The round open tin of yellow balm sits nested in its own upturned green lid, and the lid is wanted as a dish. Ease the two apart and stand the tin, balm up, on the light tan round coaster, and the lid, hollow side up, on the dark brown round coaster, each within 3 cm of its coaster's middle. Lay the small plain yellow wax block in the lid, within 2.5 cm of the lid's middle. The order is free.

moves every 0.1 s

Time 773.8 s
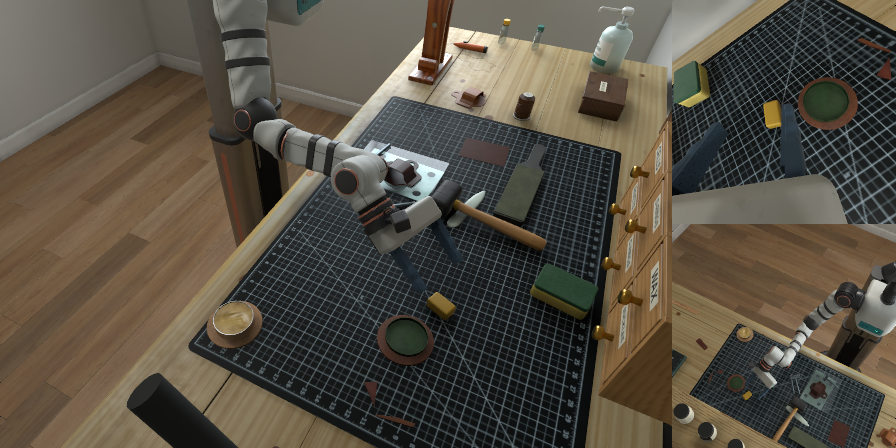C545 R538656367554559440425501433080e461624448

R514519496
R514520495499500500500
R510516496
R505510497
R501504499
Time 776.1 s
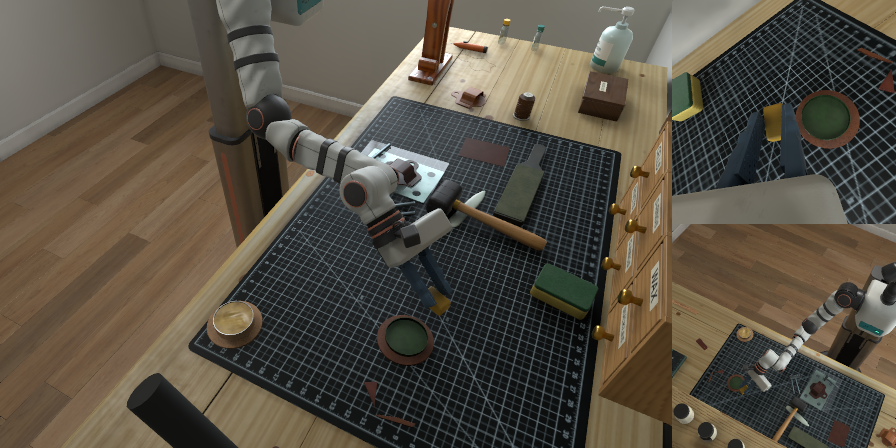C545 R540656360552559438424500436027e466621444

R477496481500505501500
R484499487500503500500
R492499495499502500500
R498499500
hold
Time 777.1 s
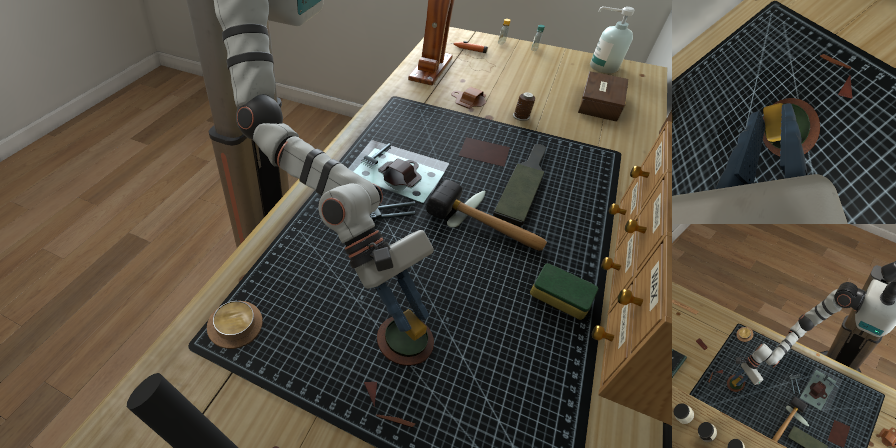C545 R529660350548559435419500441027e463619440

R497513499
R500508502
R500504502
hold
hold
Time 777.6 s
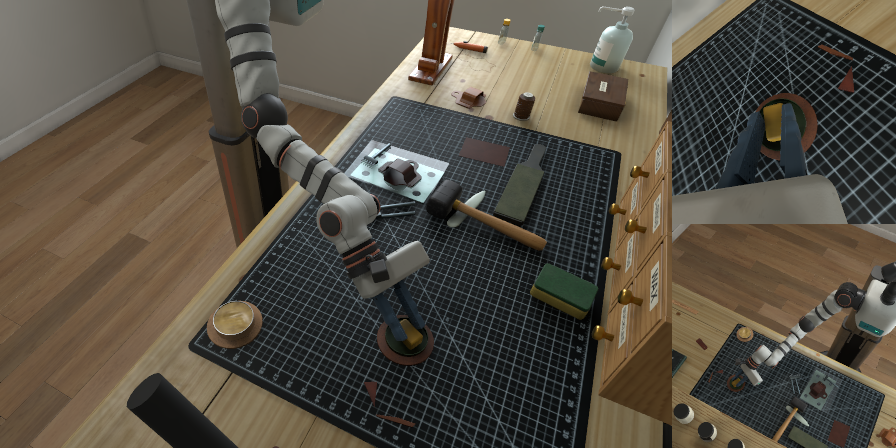C545 R528665349548559435419500441027e465619441

hold
hold
R500499501500499500540
R500499501500499500540
R500499501500500500540
R500499502500501500540
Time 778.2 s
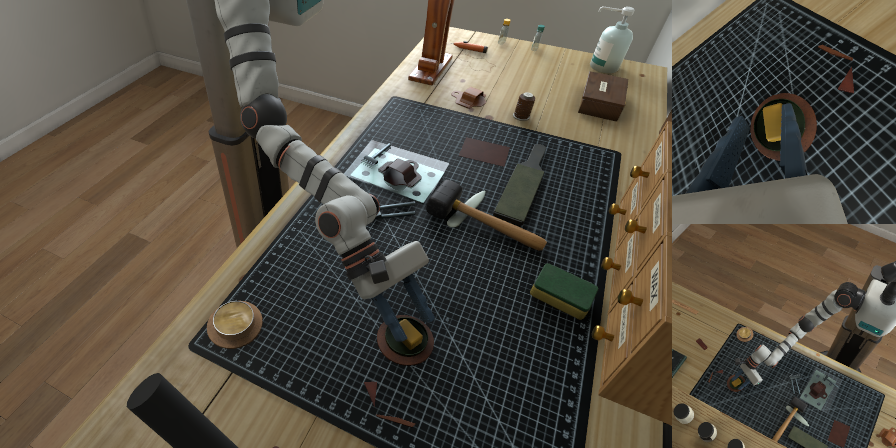C545 R528665349548559435420500440063e465619440

R500499502500500500540
R500499501500500500527
hold
hold
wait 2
R498495502
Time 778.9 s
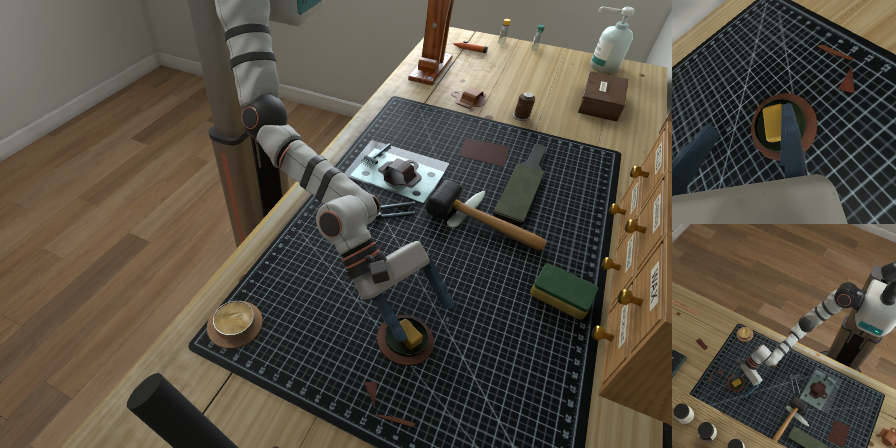C545 R528665349548559435419500441096e465619440

R496487501
R491477505
R485468514
R481463521
R478462525
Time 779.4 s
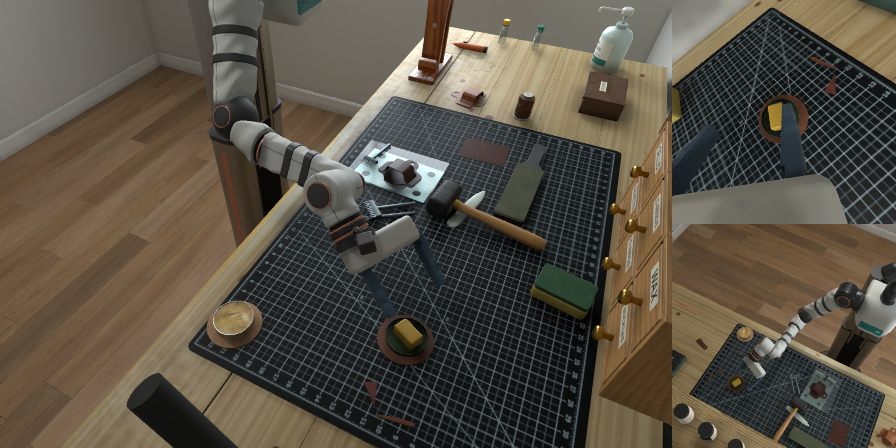C545 R522651354548559435420500441096e449618439

R480467523
R485476518
R492486511
R498494505
hold
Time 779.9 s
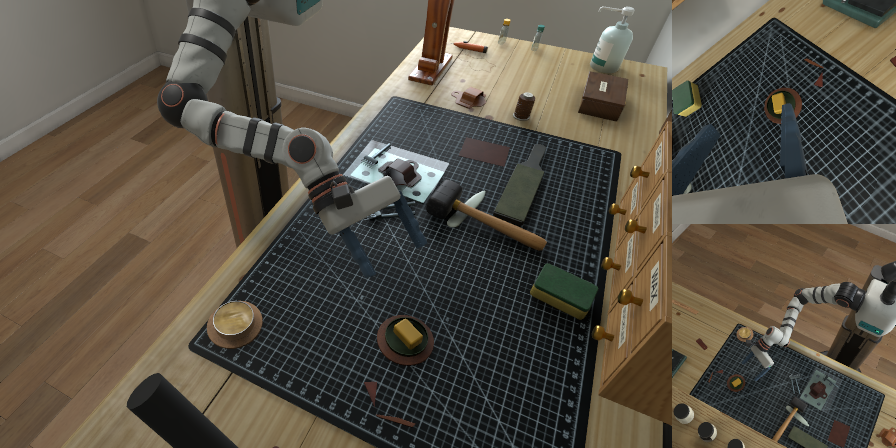C545 R515640362548559435420500441096e431607434

hold
hold
hold
hold
hold
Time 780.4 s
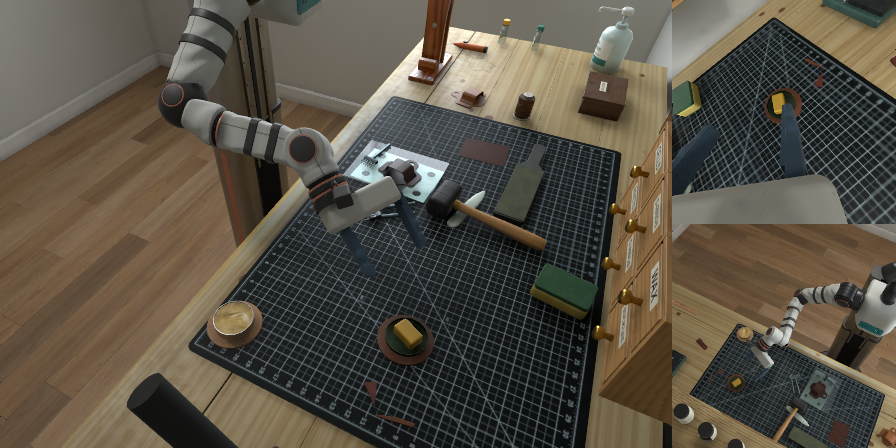C545 R515640362548559435419500441096e431607434

hold
hold
hold
hold
hold
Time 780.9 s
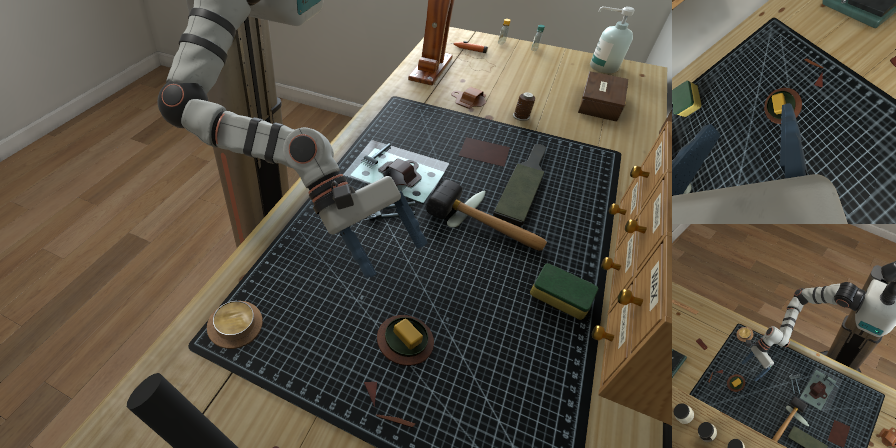C545 R515640362548559435419500441096e431607434

done
